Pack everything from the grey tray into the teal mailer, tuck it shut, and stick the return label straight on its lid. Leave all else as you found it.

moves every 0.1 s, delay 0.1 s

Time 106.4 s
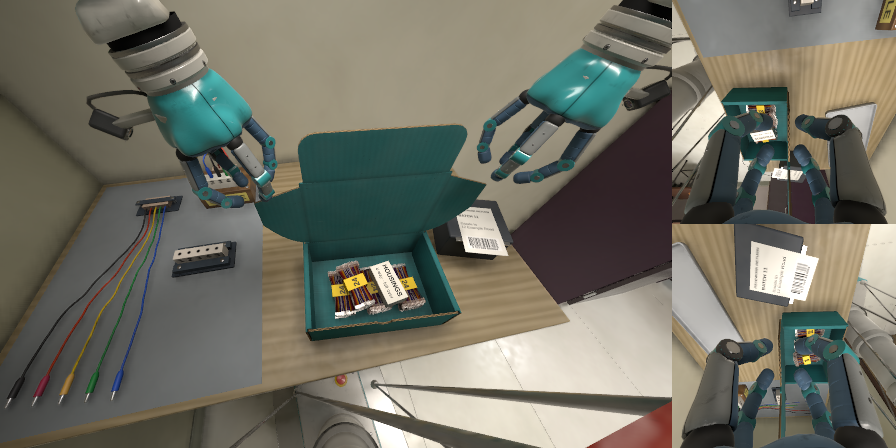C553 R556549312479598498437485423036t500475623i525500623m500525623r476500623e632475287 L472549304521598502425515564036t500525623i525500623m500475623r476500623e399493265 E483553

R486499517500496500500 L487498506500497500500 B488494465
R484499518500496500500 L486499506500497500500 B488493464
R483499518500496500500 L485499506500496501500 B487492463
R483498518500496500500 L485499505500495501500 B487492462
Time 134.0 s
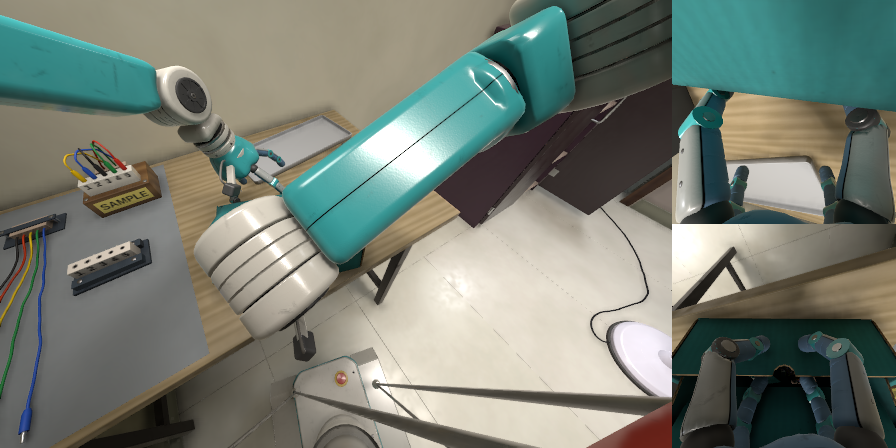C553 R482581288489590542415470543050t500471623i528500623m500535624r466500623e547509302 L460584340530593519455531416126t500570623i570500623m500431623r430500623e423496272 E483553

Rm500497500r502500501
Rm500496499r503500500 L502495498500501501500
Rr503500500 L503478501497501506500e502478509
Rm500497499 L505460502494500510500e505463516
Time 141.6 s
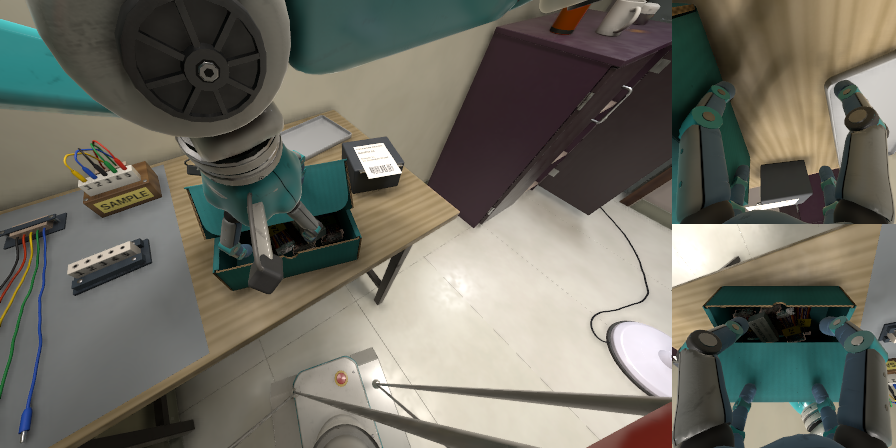C553 R478553294491594532414476546097t500445623i555500623m500556623r444500623e547496311 L461584345530592526414514550126t500570623i569500623m500431623r430500623e425498271 E483553

R515488490497503500500m500517498r484500498
R528490486495507502500 Li504500499
R539493483493511503500m500498501r501500501 Li500500501
R546496483493512503500m500492502r507500502 Li498500501m500501500
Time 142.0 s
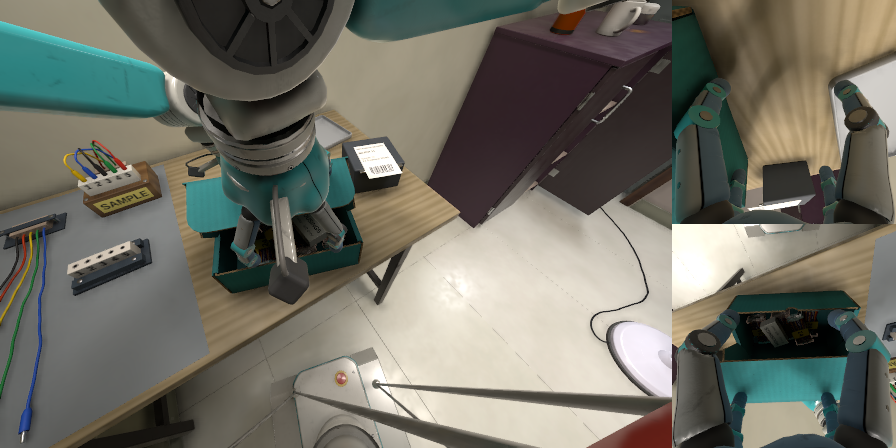C553 R490549288492596526420478556124t500436623i564500623m500573621r428500622e556498312 L461584344530592525415514550126t500570623i573500622m500425621r430500623e425498271 E483553

R548497483492513503500r508500502 Li497500501m500502501
R547497483492513503500m500495501e546507497 Lm500503501
R542503484494512503500 Lm500504502
R532514487497511503500r501500500
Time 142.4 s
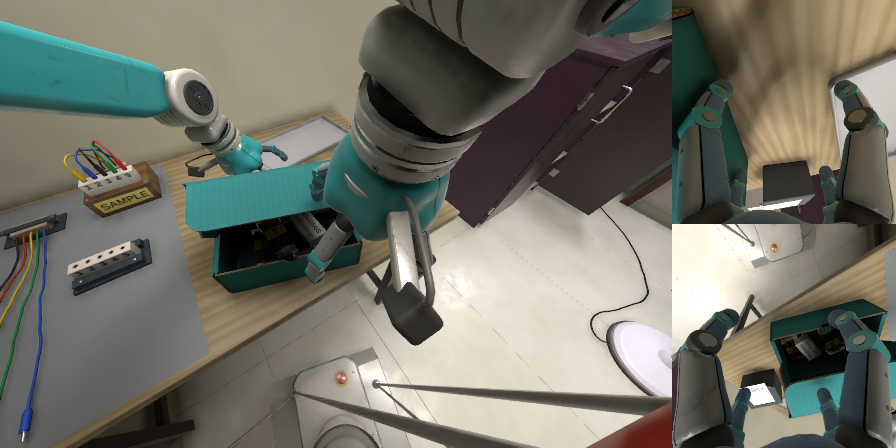C553 R509550281491598517433481572116t500436623i564500623m500565623r435500623e576502310 L462584344530592525415514550126t500570623i571500623m500428622r430500623e425498271 E483553

R520526492500510503500
R507538496503509503500
R499544501505508503500
R495540508505505503500
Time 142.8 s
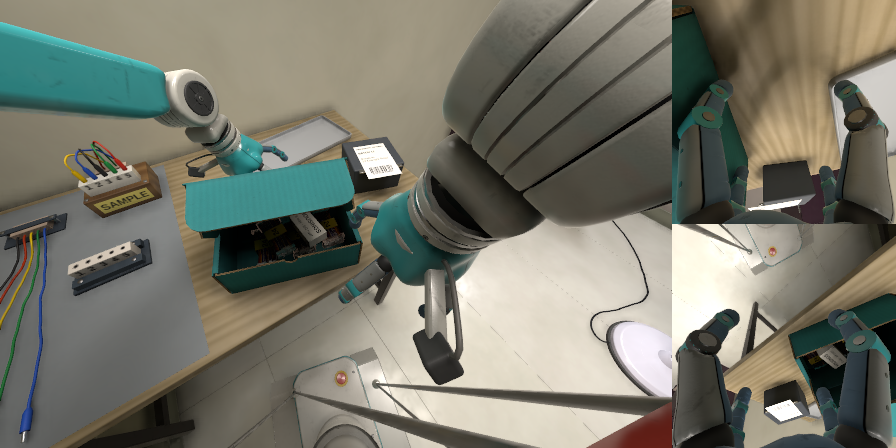C553 R514563279489597520443477579116t500436623i564500623m500565623r436500623e583508305 L462584344530592525415514550126t500570623i571500623m500430623r430500623e425498271 E483553

R494533515504503502500e501508494
R493527522504501501500e499502499
R494519520503500501500e499500500
R497508510
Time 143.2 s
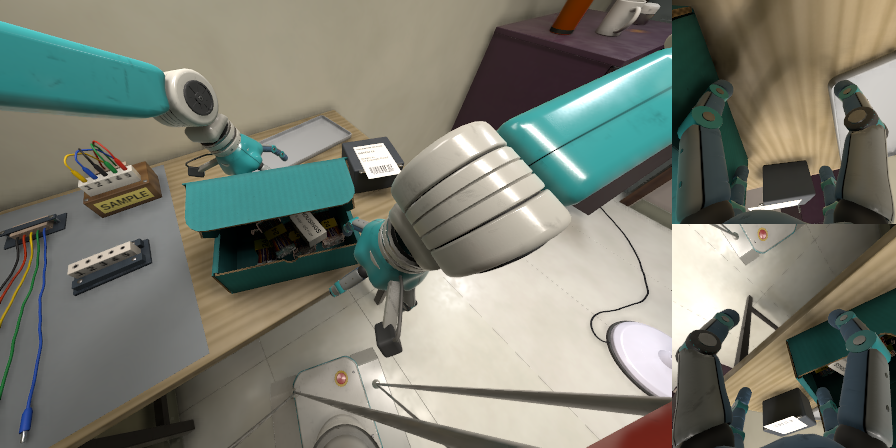C553 R511577287488596527447471580116t500436623i564500623m500565623r436500623e584513301 L461584344530592525415514550126t500570623i571500623m500430623r430500623e425498271 E483553

hold
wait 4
L500498499
R500498498
hold
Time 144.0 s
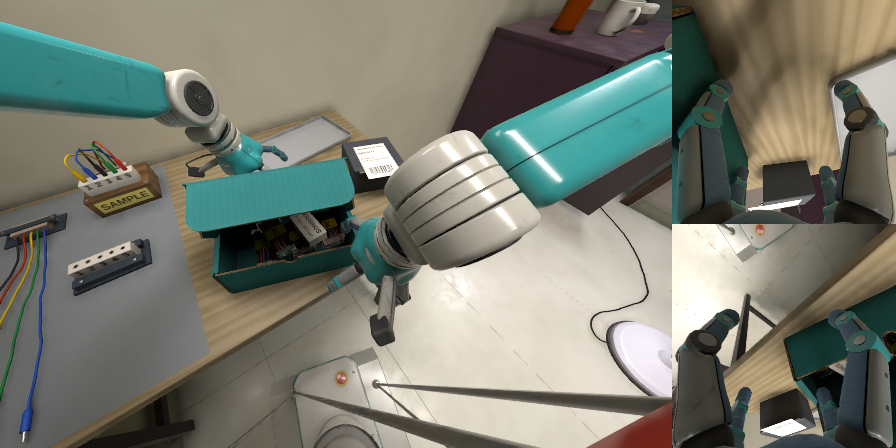C553 R511578289487595527447470580116t500436623i564500623m500565623r436500623e584513301 L461584344530592525415514550126t500570623i571500623m500430623r430500623e425498271 E483553

hold
hold
R499510505496501499500
R498522510492501498500
R498526511491500498500
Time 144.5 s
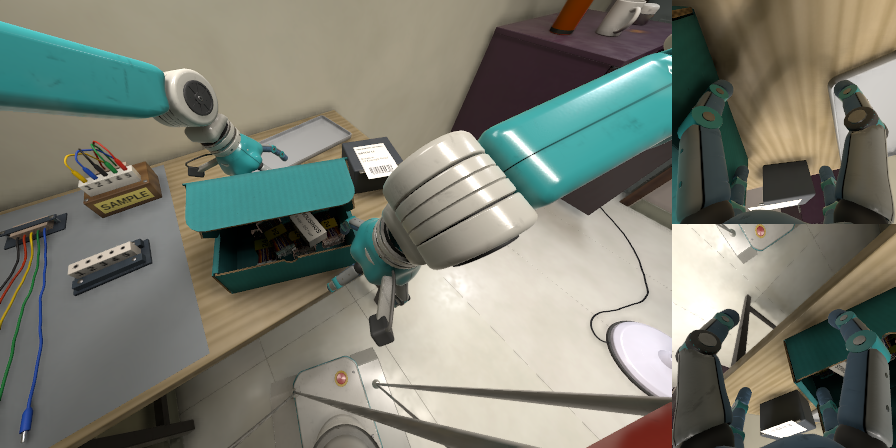C553 R510581290488597523448474581116t500436623i564500623m500565623r436500623e583513301 L461584344530592525415514550126t500570623i571500623m500430623r430500623e425498271 E483553

R498524509492500498500
R498521508493500498500
R497518508495500499500
R494511507
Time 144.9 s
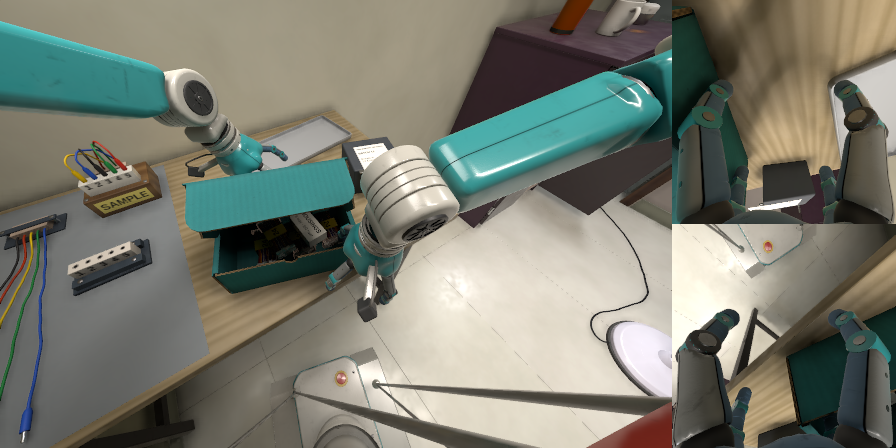C553 R509591293491599513447484583116t500436623i564500623m500565623r436500623e582514301 L461584344530592525415514550126t500570623i571500623m500430623r430500623e425498271 E483553

R492506505500500499500
R490506506500500499500m500496502
R491504504500500499500m500494502
R499499497m500492503e496499502
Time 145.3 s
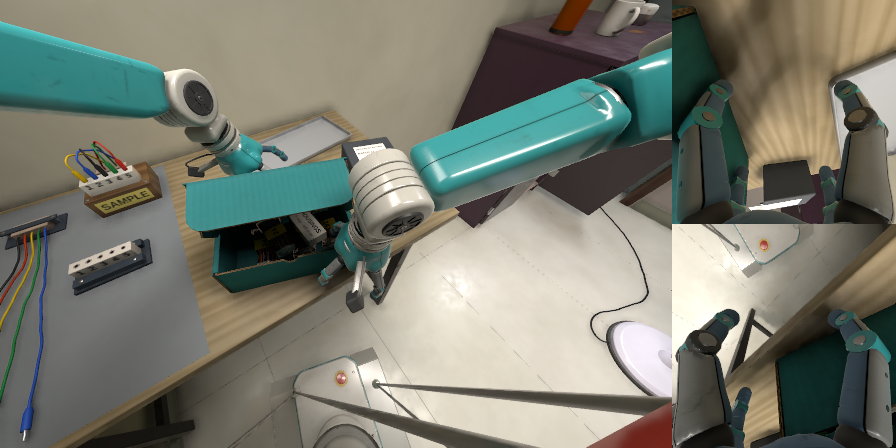C553 R506593296490598514448483583120t500436623i564500623m500569621r436500623e579515301 L461584344530592525415514550126t500570623i570500623m500430623r430500623e425498272 E483553

R507491489500500499500m500491503e503496503
R510481485502500499500m500491503
R509472483504499501500t500503500i496500500m500493501r503500500
R508466479507499502500t500511500i489500500m500490499r511500500
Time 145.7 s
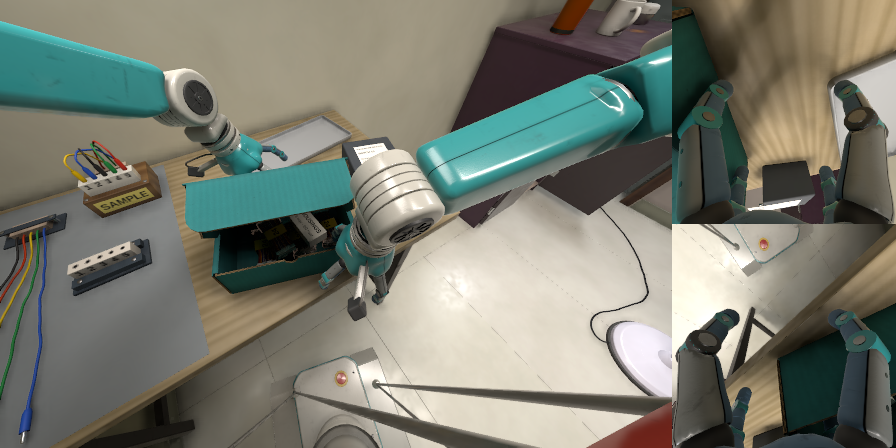C553 R507589293490598516448481583113t500436623i564500623m500562624r436500623e580514301 L461584344530592525415514550126t500570623i570500623m500430623r430500623e425498271 E483553

R508463475509500502500i489500500r511500500
R508465469507501501500t500509500i489500500m500491499r511500500
R509470467t500505500i489500500m500489500r511500500e496505497
R506482478501500500500t500505500i489500500m500488500r511500500
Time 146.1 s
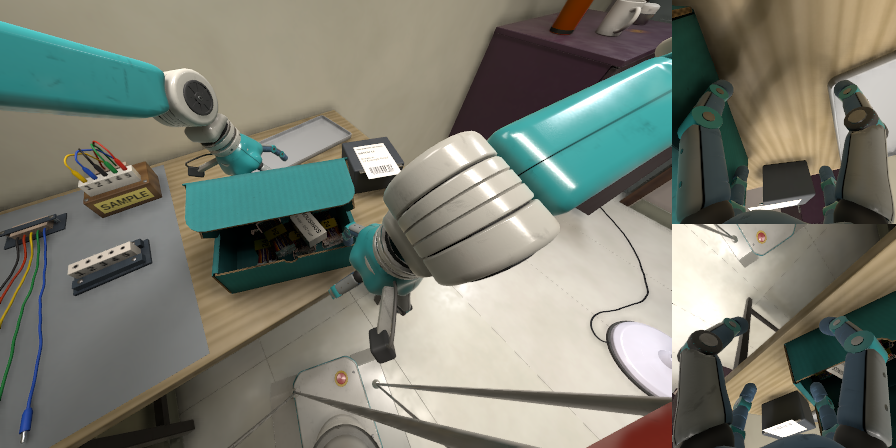C553 R511575283488596526448471580092t500446623i553500623m500552623r446500623e582515300 L461584344530592525415514550126t500570623i570500623m500430623r430500623e425498271 E483553

Rt500506500i488500500m500488500r511500500
R500499499t500507500i488500500m500488500r512500500
Rt500508500i488500500m500488500r512500500
Rt500508500i488500500m500488500r512500500
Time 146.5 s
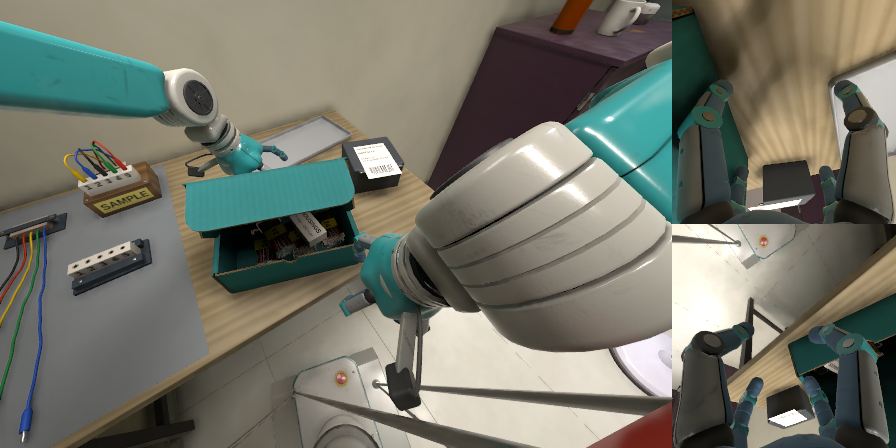C553 R512570277488595527448470580072t500453624i540500623m500539623r459500624e581515300 L461584344530592525415514550126t500570623i570500623m500430623r430500623e425498271 E483553

Rt500512500i487500500m500487500r513500500
Rt500512500i489500500m500494500r512500500
Rt500513500i494500500m500494500r506500500
Rt500510499i498500499m500498499r503500499
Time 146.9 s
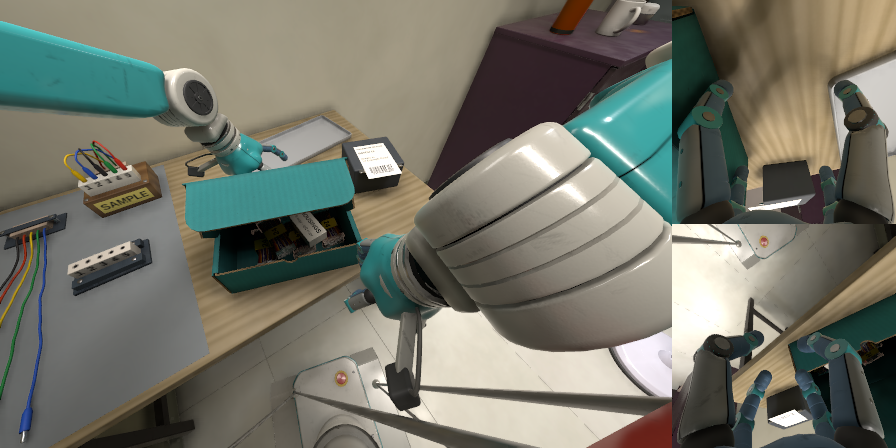C553 R512570277488595527448470580044t500468624i525500624m500525624r475500624e581515300 L461584344530592525415514550126t500570623i570500623m500430623r430500623e425498271 E483553

Rt500504498i492500497m500491497r508500497
Rt500504500i498500500m500498500r502500500
Rt500501500r501500500
R500500501500499500500t500493502i510500502m500510502r490500502
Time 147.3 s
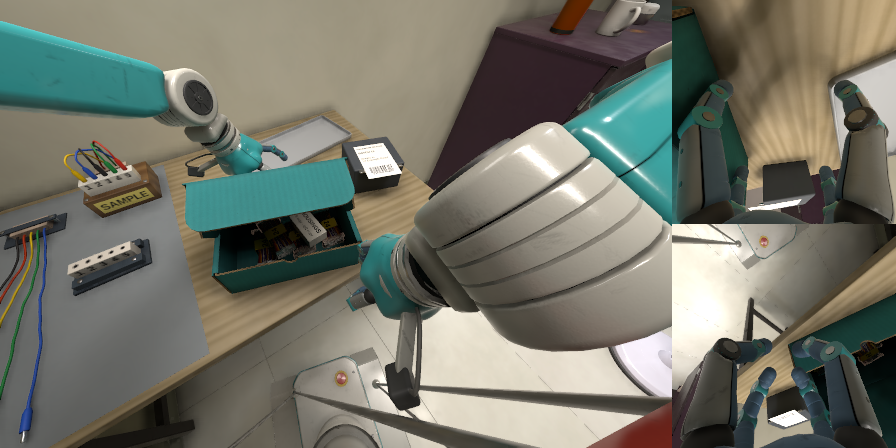C553 R512570277488595527448470580031t500476623i520500623m500520622r479500623e581515300 L461584344530592525415514550126t500570623i570500623m500430623r430500623e425498271 E483553

R500501504500498499500t500478502i524500502m500525502r476500502
R500501505t500470500i533500500m500533500r467500500
R499501505500498499500t500476499i528500499m500528499r472500499
R500501505500498499500
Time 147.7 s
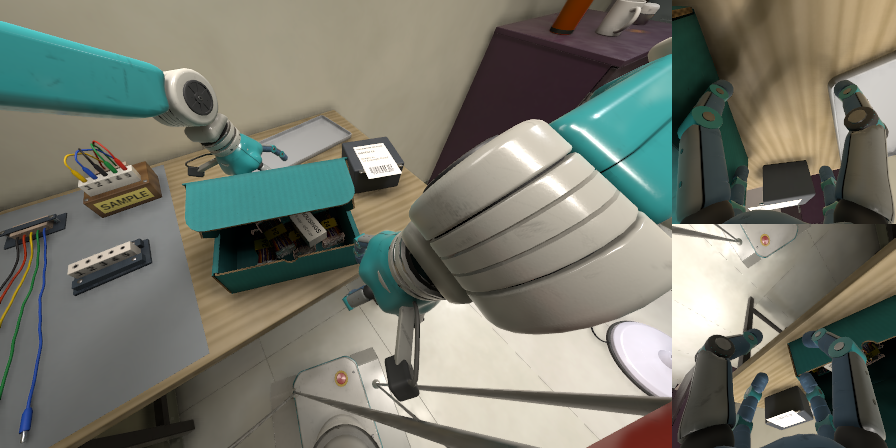C553 R512571279488596527446471579070t500457625i540500625m500540625r460500625e581515301 L461584344530592525415514550126t500570623i570500623m500430623r430500623e425498271 E483553

R500501505501498499500t500495499
R500501505501498499500
R500501504500498499500
R500501505500499498500
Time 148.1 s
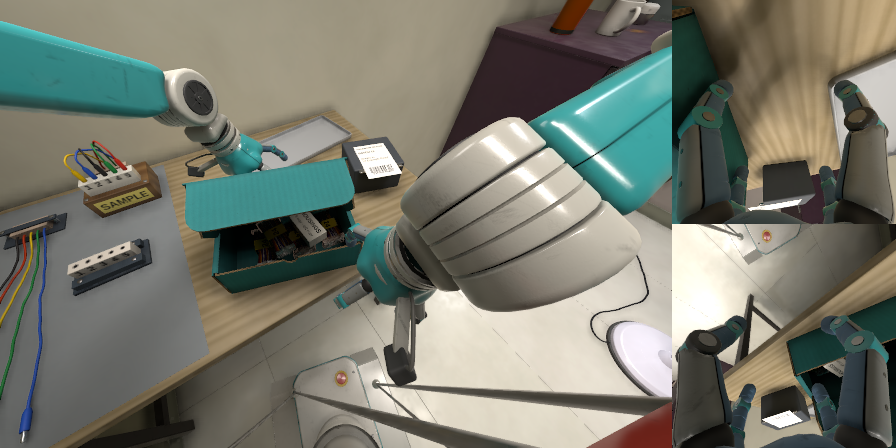C553 R512572281489596527443471577099t500444623i556500623m500556623r444500623e581513302 L461584344530592525415514550126t500570623i570500623m500430623r430500623e425498271 E483553

R500501505500499498500
R500501505500498499500
R500502505500498499500
R500502505500498499500
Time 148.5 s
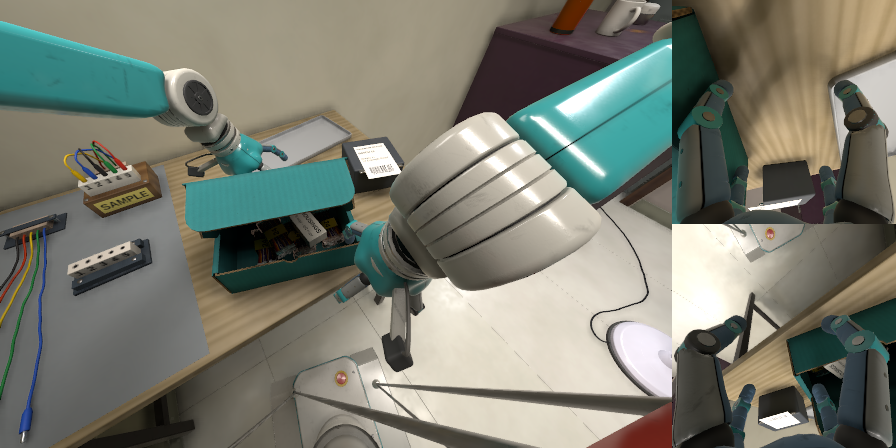C553 R512573284490596527441473576100t500444623i556500623m500557623r443500623e581512302 L461584344530592525415514550126t500570623i570500623m500430623r430500623e425498271 E483553

R500501505500498499500
R500501505501498499500
R500501505501498499500
R500501504500498499500
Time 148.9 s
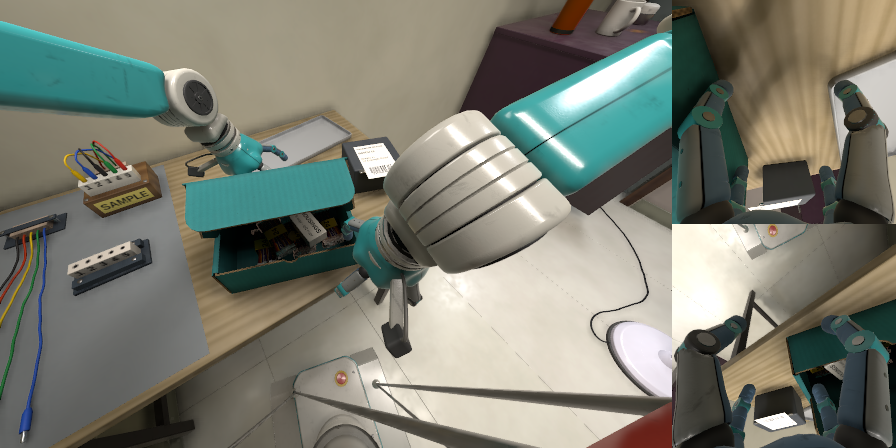C553 R512574286491596527438473574100t500444623i556500623m500557623r443500623e581511303 L461584344530592525415514550126t500570623i570500623m500430623r430500623e425498271 E483553

R500501505500498499500
R500501505500498499500
R500501505500499498500
R500503505500499498500
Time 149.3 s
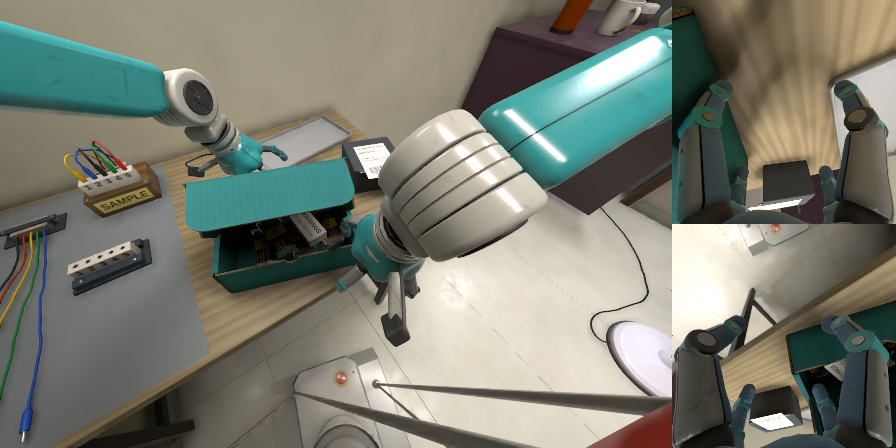C553 R512575289492596527436474572100t500444623i556500623m500557623r443500623e581510304 L461584344530592525415514550126t500570623i570500623m500430623r430500623e425498271 E483553

R499506506499498499500
R499514510497499499500
R498522514495500498500e497499501
R498525512494500498500
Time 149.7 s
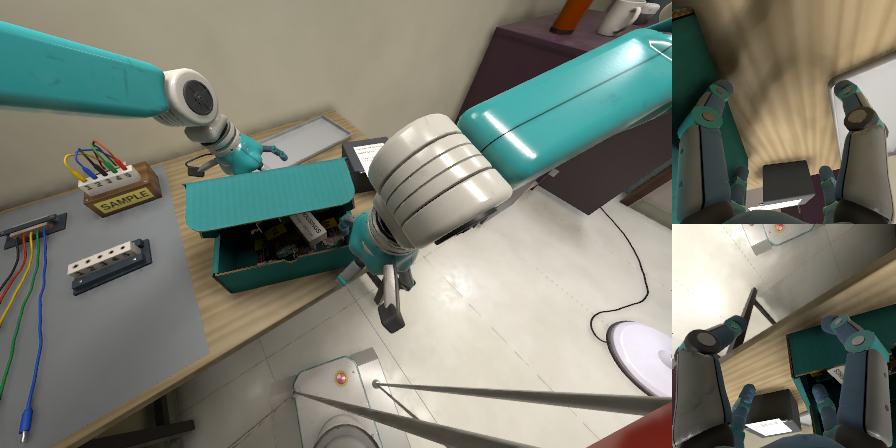C553 R511579292493597525434477571100t500444623i556500623m500557623r443500623e581510304 L461584344530592525415514550126t500570623i570500623m500430623r430500623e425498271 E483553

R498524510495500499500
R499522508496500500500
R499519507497500500500
R498512505499499501500
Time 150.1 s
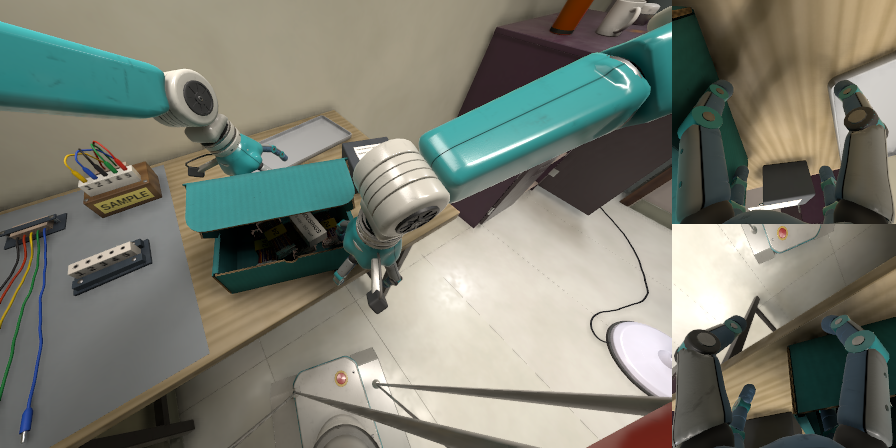C553 R510591297495599517434485573100t500444623i556500623m500557623r443500623e579512303 L461584344530592525415514550126t500570623i570500623m500430623r430500623e425498271 E483553

R497509503500499501500
R495509504499499502500
R493508505498499503500m500498502 Li499500500
R492508505498499504500
